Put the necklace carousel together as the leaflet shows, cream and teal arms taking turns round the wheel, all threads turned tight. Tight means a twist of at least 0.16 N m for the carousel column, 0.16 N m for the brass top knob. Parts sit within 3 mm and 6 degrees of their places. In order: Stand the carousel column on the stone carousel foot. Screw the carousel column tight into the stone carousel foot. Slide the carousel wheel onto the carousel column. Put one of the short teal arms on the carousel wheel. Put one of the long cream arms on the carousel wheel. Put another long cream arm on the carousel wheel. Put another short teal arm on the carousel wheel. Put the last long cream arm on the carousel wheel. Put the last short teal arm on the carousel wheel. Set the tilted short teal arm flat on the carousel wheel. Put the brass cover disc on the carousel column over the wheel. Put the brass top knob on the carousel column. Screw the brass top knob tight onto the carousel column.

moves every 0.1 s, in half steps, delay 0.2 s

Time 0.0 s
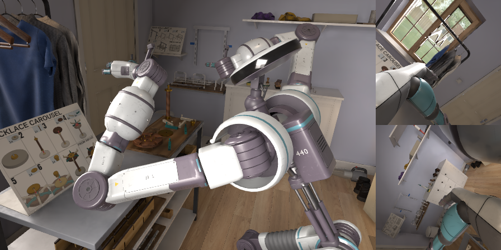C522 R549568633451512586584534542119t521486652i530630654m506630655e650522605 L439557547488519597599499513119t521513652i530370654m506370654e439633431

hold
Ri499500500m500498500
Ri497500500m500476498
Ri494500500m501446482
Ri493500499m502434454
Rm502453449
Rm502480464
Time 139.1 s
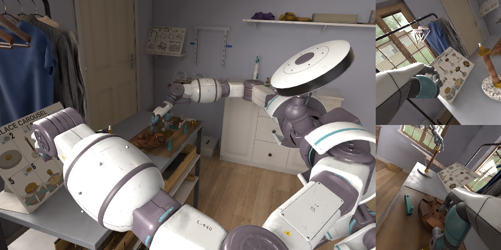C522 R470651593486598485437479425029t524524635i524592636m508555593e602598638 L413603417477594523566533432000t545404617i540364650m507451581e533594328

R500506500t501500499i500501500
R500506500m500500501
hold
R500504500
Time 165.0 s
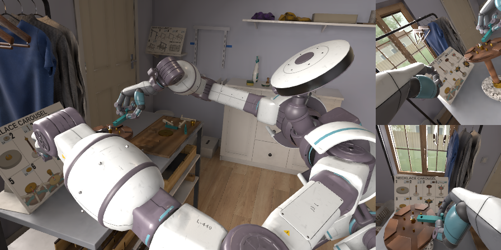C522 R448596496472589464417496555001t524543633i528571636m509556579e529589600 L413603418477594523566533432000t545404617i540364650m507451581e533594328

Rt504513494
R498504502500502500500
R498510502498506500500
R498514500498506500500
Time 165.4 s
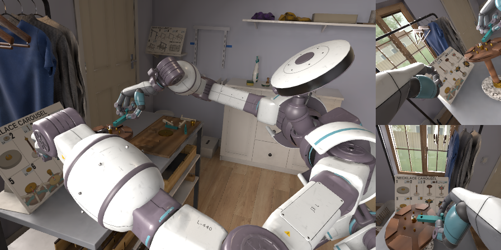C522 R448596496472589464417496555001t525542633i528571635m509556579e529589600 L413603417477594523566533432000t545404617i540364650m507451581e533594328

hold
hold
hold
R500502500502496500500
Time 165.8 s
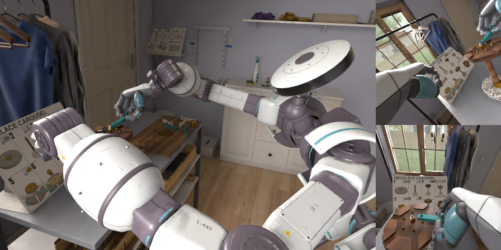C522 R448598496471589464418497558001t526542633i528571635m509556579e529590600 L413603417477594523566533432000t545404617i540364650m507451581e533594328

R500504500504492499500
R500510500504492499500
R500512500
R500514500498498502500
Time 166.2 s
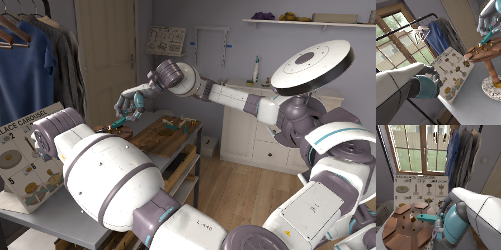C522 R448599496473590465416496554001t526542633i528571635m509556579e529591600 L413603417477594523566533432000t545404617i540364650m507451581e533594328

R500514500494498503500
R500516502489500506500
R501516504485500507500
R503516504483500507500
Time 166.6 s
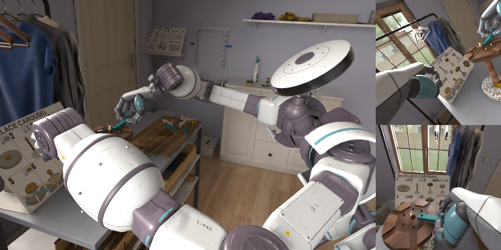C522 R448602496471588461416496553001t526542633i528571635m509556579e531594602 L413603417477594524566533432000t545404617i540364650m507451581e533594328

R503510504487500506500
R500506502493500505500
hold
hold
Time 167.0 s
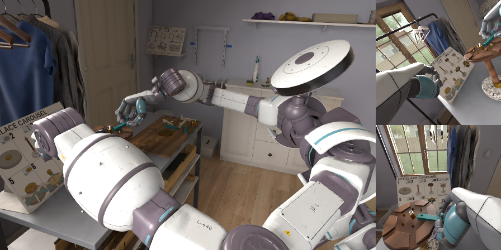C522 R448604496467583454416497554001t526542633i528571635m509556579e534598606 L413603417477594523566533432000t545404617i540364650m507451581e533594328

hold
Rt501507498i500493497
Rt499500500i500499500
Rt500499500i500501500
hold
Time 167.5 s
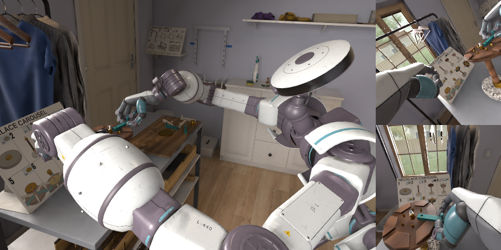C522 R448604496467582454416497554002t525542633i528571636m509556579e535598606 L413603417477594523566533432000t545404617i540364650m507451581e533594328

Rt501499499i500501499
Ri500501500
Rt501495500i500505500m500500501
Rt500491501i499510500m500499506
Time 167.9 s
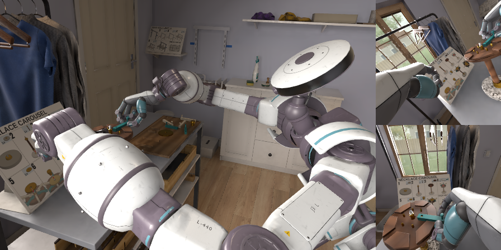C522 R448604496467582454416497554004t526540633i528573636m509556579e535598606 L413603417477594523566533432000t545404617i540364650m507451581e533594328

Rt499493501i498509500m500500507
Rt498497500m500500507
Rt499501500i499501500m500500507
Rt499501500m500499506
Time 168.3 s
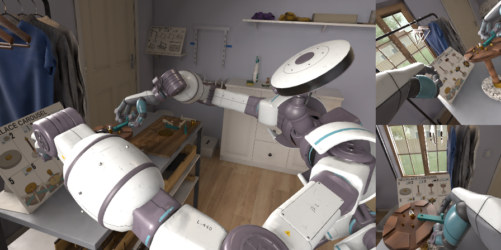C522 R448604496467582454416497554016t525532633i526583636m509556586e535598606 L413603417477594523566533432000t545404617i540364650m507451581e533594328

Rm500499504
Rm500499502
R500488500t500499500i500501500
R500466500e495478495
R506454513500504500500e503472504
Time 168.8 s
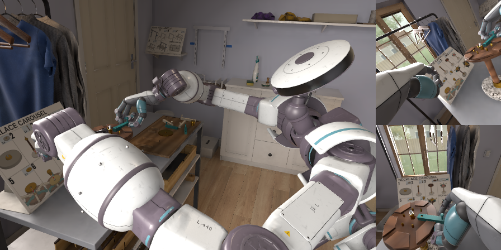C522 R448604496467582454416497554015t524533633i526583636m509554592e535598606 L413603417477594523566533432000t545404617i540364650m507451581e533594328

R519460537500510498500e517474515
R530484566502516498500e536486532
R537506587504520497500
R541526598504522497500
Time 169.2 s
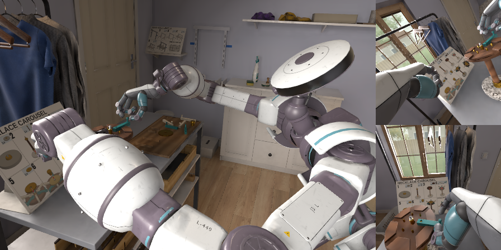C522 R450596501466583455418497558016t524533633i526584636m509554592e538593609 L413603417477594524566533432000t545404617i540364650m507451581e533594328

R542532602503522495500
R541532600503524495500e574506554
R543532600503524495500e577496550
R543530600503524495500
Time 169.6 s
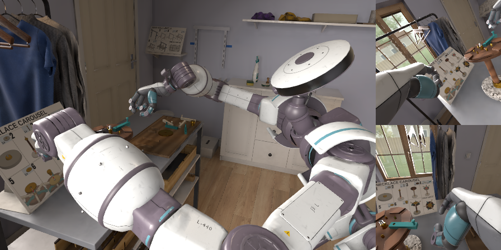C522 R458601521461584463428497569016t524533633i526584636m509554592e552595620 L413603418477594524566533432000t545404617i540364650m507451581e533594328

R543530600503524493500
R541530600503524493500
R541532600503524495500
R541532600503524495500
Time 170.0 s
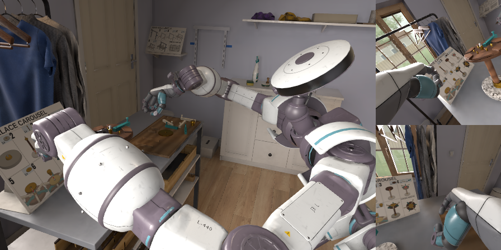C522 R467607541458586471441498580016t524533633i526584636m509554592e568596628 L414603417477594524566533432000t545404617i540364650m507451581e533594328

R543530600503524495500
R541530600501524496500e588492528
R541530600501524496500e587488522
R541530600501524494500
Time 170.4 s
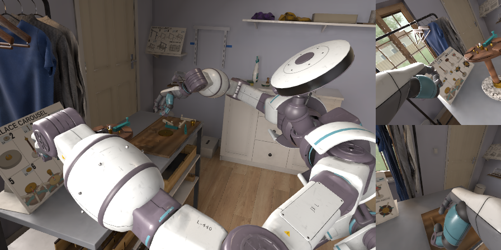C522 R476614562456587480455498589016t524533633i526584636m509554592e586596635 L413603417477594524566533432000t545404617i540364650m507451581e533594328

R541530600503524493500
R541532600501524494500
R541532600501524496500
R541532600501524496500
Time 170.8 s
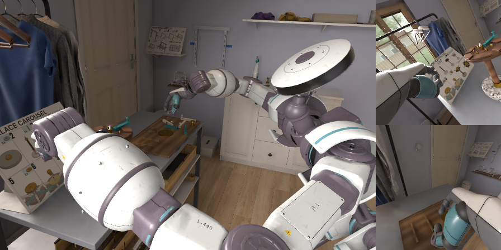C522 R484620583456589487470499595016t524533633i526584636m509554592e604593638 L414603417477594524566533432000t545404617i540364650m507451581e533594328

R541530600501524496500e570490504
R541530600501524494500e565492501
R541530600501524494500e563492499
R541530600501524496500e560490498
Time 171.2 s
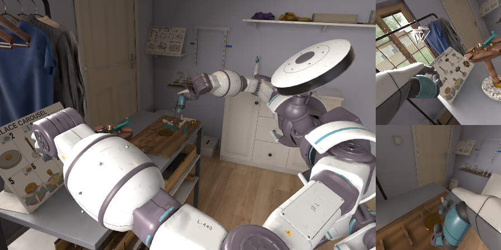C522 R493626604457590495487499599016t524533633i526584636m509554592e619591639 L414603417477594524566533432000t545404617i540364650m507451581e533594328

R541530600499524496500
R541530600499524496500
R542532602499524494500
R540532601501524496500
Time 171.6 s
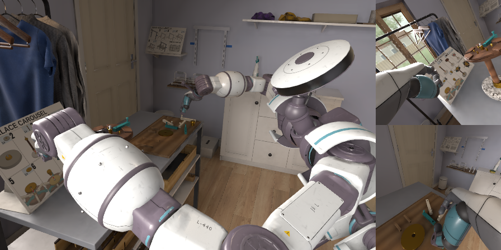C522 R502632625460592501503500600016t524533633i526584636m509554592e631589638 L413603417477594524566533432000t545404617i540364650m507451581e533594328

R540530601501524496500
R540530601499524496500e528496495
R542530602499524496500e526500496
R538532595499524496500
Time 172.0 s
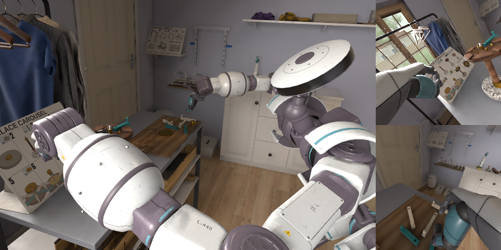C522 R510639645464593507520500598016t524533633i526584636m509554592e638586637 L413603417477594524566533432000t545404617i540364650m507451581e533594328

R535538585499520496500
R525540561500514498500
R513542530502508498500
R503532508
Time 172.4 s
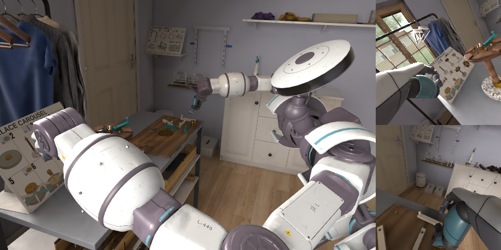C522 R518646664467594511534501594016t524533633i526584636m509554592e641586636 L413603417477594523566533432000t545404617i540364650m507451581e533594328

R498518500
hold
hold
hold
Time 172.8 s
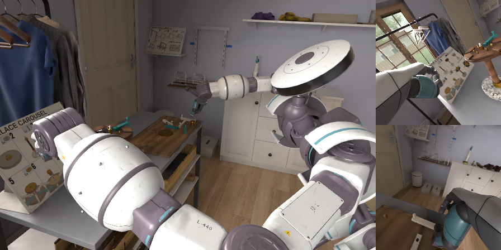C522 R519652667468594512536500593016t524533633i526584636m509554592e640586636 L413603417477594523566533432000t545404617i540364650m507451581e533594328

R485506505
R467512510
R450522515
R444526518
R454530516500500502500
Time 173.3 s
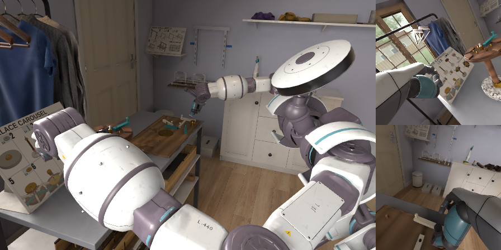C522 R515653668468594512536500593016t524533633i526584636m509554592e635587637 L414603417477594523566533432000t545404617i540364650m507451581e533594328

R469530511t500502500i500498500
R487530504i500498499
R496526501t501506498i501494497m500500498
R500518500500500500500t500502500i500498500m500500501
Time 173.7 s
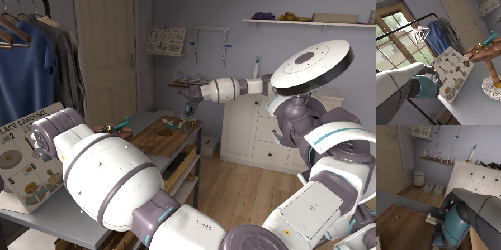C522 R506659671468594512536500593015t524533633i526583636m509554592e627589638 L413603417477594523566533432000t545404617i540364650m507451581e533594328

Rt498502501i500496501m500500501
R500514502i500497502
Rt497501501i500495500
Rt497502501i501495500
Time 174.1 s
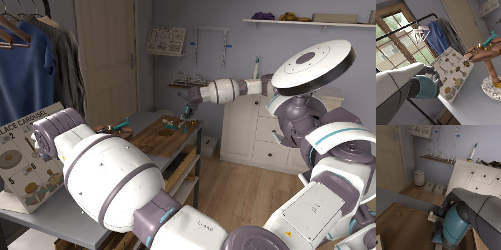C522 R506661671467594511536501593008t527538632i526579635m509554593e627589638 L414603417477594524566533432000t545404617i540364650m507451581e533594328

Rt497503501i501495500
Rt497503500i501495500
Rt497504500i501495500
Rt497501499i500498499
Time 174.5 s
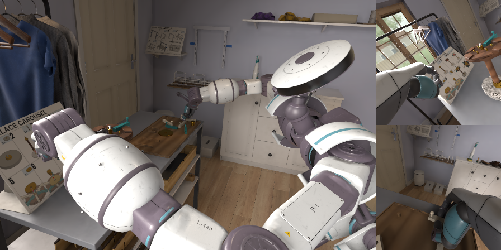C522 R506661671467594511536502593003t528540633i527573636m509554593e627590638 L414603417477594524566533432000t545404617i540364650m507451581e533594328

Rt498506497i501494496m500500497
Rt498511495i502490494m500499496
Rt498514494i502488493m500499496
Rm500500496
